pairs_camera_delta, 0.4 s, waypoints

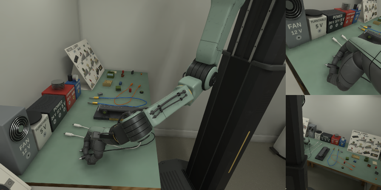R -202 224 577, -49 85 19, -47 -44 76, 0, tips 23 40 128, 25 66 130, 8 54 76, -13 51 68. Base. Camera 1263, 9 -88 -46

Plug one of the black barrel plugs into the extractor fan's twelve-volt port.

position x=-6 y=-37 z=-22 rotation rx=-1.2 ry=+1.3 rz=+4.5 grip=-1 thumb thumb_x=+1 thumb_y=+5 thumb_z=-2 index index_x=+0 index_y=-4 index_z=-2 middle middle_x=+0 middle_y=+0 middle_z=+1 ring ring_x=+0 ring_y=+1 ring_z=-1 | base forward=+0 left=+0 turn_left=+0.0
